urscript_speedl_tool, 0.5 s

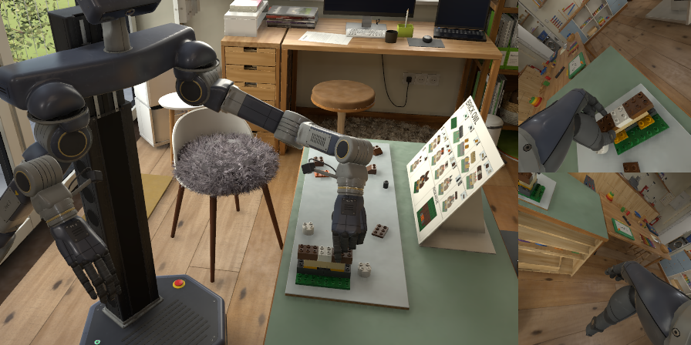R -333 707 762, 0 100 0, 76 0 -64, 96, tips 15 -12 123, 21 106 124, 4 106 125, -13 107 122, -28 104 102. L 183 758 903, 0 100 1, 17 -1 99, 20, tips 16 -23 124, 15 -69 125, 6 -45 63, -10 -43 56, -22 -41 51. Base. Camera 1601, 0 51 86, 100 0 0

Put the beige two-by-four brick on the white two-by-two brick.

speedl(in_tool([0.000, 0.000, 0.000, 0.00, 0.00, 0.00]), a=5) # right
rq_move(0) # right
set_thumb([0.000, 0.000, 0.000]) # right
set_index([0.000, 0.000, 0.000]) # right
set_middle([0.000, 0.000, 0.000]) # right
set_ring([0.000, 0.000, 0.000]) # right
set_little([0.000, 0.000, 0.000]) # right
speedl(in_tool([0.016, 0.143, -0.044, -0.01, -0.03, -0.47]), a=5) # left
rq_move(184) # left
set_thumb([-0.001, 0.008, 0.000]) # left
set_index([0.000, -0.010, 0.000]) # left
set_middle([0.000, 0.001, 0.020]) # left
set_ring([0.001, 0.004, 0.012]) # left
set_little([0.000, 0.004, 0.012]) # left
set_base([0.000, 0.000, 0.000])
